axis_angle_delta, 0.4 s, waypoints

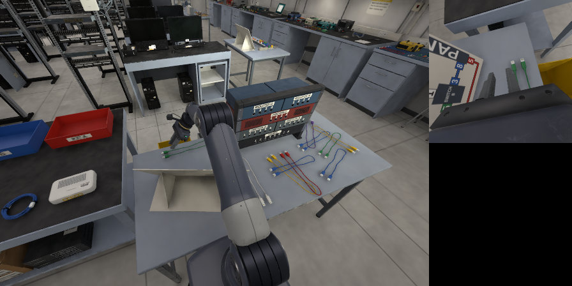R 670 126 128, -4 62 -78, 100 9 2, 26. Base. Head -20 45. Camera 18 126 753, 66 -24 -71, -34 -94 0

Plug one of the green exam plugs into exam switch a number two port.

position: 4.2 1.0 -5.7; rotation: 0.34 0.00 -0.94 17.5
base: 0.0 0.0 0.0
